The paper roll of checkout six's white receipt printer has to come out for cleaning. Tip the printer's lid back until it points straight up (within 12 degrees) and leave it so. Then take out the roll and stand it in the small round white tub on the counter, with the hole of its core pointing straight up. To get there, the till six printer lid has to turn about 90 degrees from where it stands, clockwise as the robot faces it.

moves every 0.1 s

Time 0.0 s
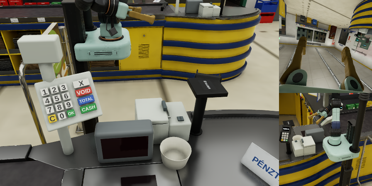C534 R507553456587531539460495592100e463508475

R500500500500500500496
R503505493499501504500
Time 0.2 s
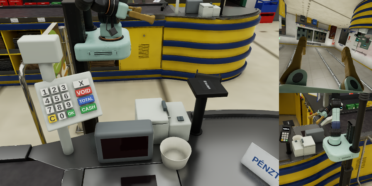C534 R507553455586531539460495592100e463508475

R508514482497504510491
R511520474495505514500
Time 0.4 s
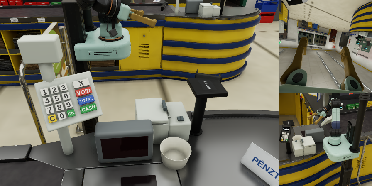C534 R509556451585540536463494593092e464508474

R511521472495506516492
R511521473495507517500
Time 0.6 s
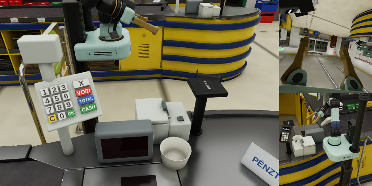C534 R510560447582548533466493594088e465509473

R510521475494507517495
R509521476494507516500
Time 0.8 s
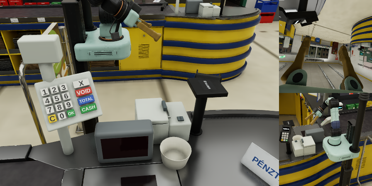C534 R513565440575561526473493596083e467509472

R508521477494507516496
R508522476494507517500
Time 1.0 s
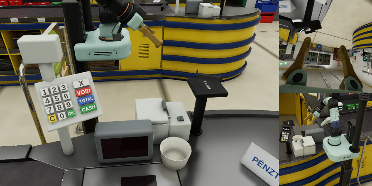C534 R514569437570568522476493597079e469510471

R509524475494506517495
R510527475494506516500
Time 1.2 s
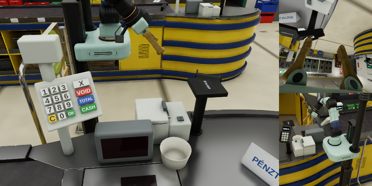C534 R516574432562577516481495598074e471511469

R510530474494507516496
R509532474494507516500
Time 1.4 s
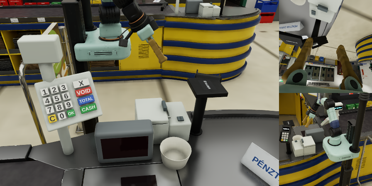C534 R519582425551586509487497599070e474513466

R509532475494506514500
R507524481496504510500
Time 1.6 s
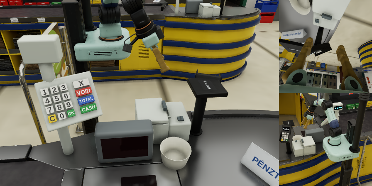C534 R520587421544589506490499599070e478516463

R503512491
hold
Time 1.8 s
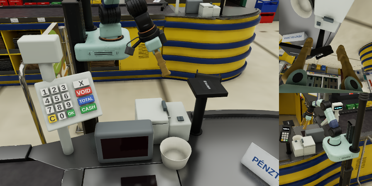C534 R521590419541591504492499600070e480518461

hold
hold
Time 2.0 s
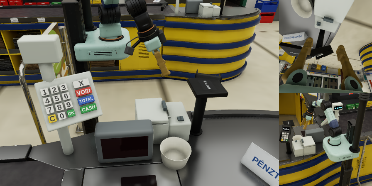C534 R521590419541591504492500600070e479517461

hold
hold
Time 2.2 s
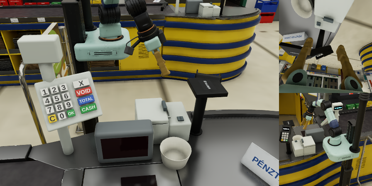C534 R521590419541591504492500600070e479517461

R500502499
R500507500e500507500
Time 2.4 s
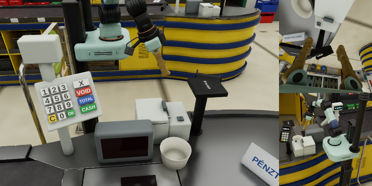C534 R521590419541591504492500600070e479517461

R500514500e500515501
R500521500e500521501
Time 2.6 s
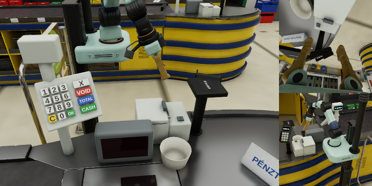C534 R521594419541591504492500600070e480520461

R500526500e500523499
R500526500e500522499
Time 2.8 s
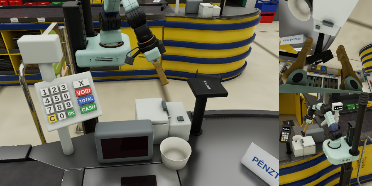C534 R521600419541591504492500600070e480525461

R500523500e500521500
R500520500e500520501
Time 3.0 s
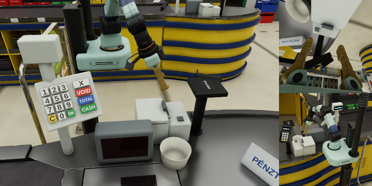C534 R521604419541591504492500600070e480530460

R500520500e500520501
R500520500e500520501
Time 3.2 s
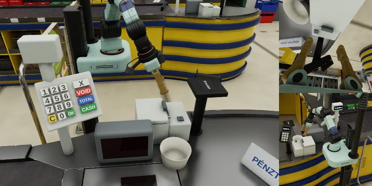C534 R521608419541591503492500600070e480534461

R500520500e500520501
R500520500e500520501
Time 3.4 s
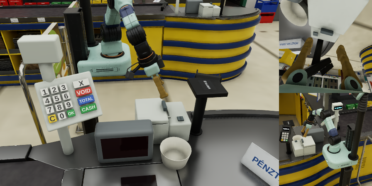C534 R521613419541591503492500600070e480538461

R500519500e500520501
R500521500e500521501
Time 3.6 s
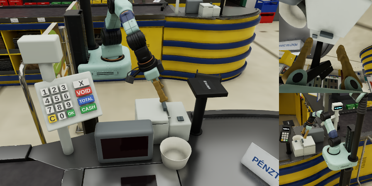C534 R521617419541591503492500600070e480543461

R500519500e500521501
R500514500e499518502
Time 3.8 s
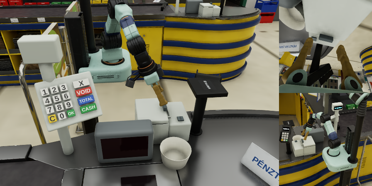C534 R521621419541591504492500600070e480547461

R500506500e499510502
hold
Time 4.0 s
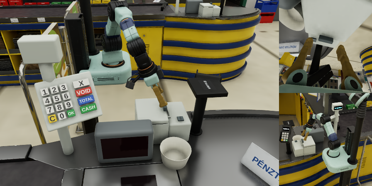C534 R521622419541591503492500600070e479550461

hold
hold
hold
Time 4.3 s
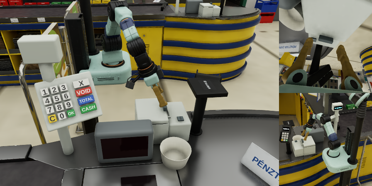C534 R521622419541591503492500600070e479550461

R504510500
R507519501
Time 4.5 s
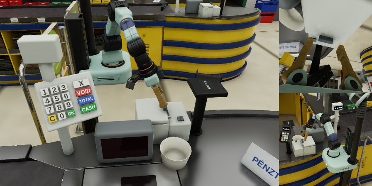C534 R521622419541591503492500600070e480550461

R508520501
R507516501499500500460
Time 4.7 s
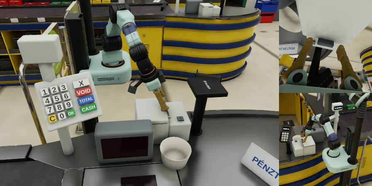C534 R522627419541591504492500600070e481552459

R505511501499500500460
R502506501500500500460
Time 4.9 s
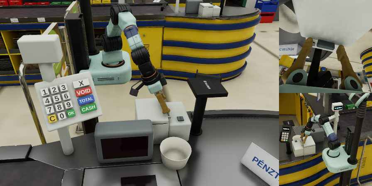C534 R524630419541591503492500600070e482553459

hold
R500500499500500500460
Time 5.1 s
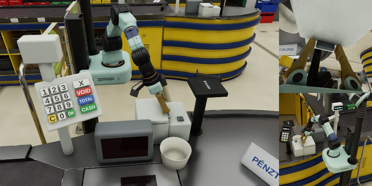C534 R524631419541591503492500600049e482553458

R500500500500500500460
R500500500500500500490
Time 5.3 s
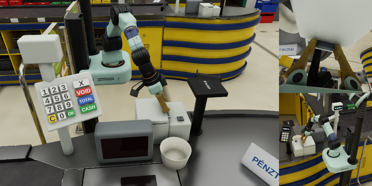C534 R524631419541591503492500600049e482553458

R500500500500500500490
R500500500500500500490
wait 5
R499493499
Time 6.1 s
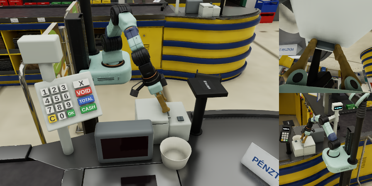C534 R524631419541591503492500600049e482553458

R497485499500500501500
R493475499500500502500
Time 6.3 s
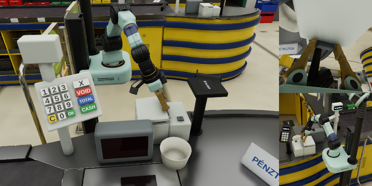C534 R524627419540592503492500600050e482552459

R489471499499500503500
R483468498499500503500
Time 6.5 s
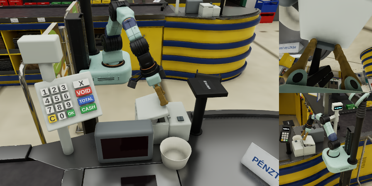C534 R521621419538592503492500600050e480550461

R478468498500500503500
R472471497500500504500
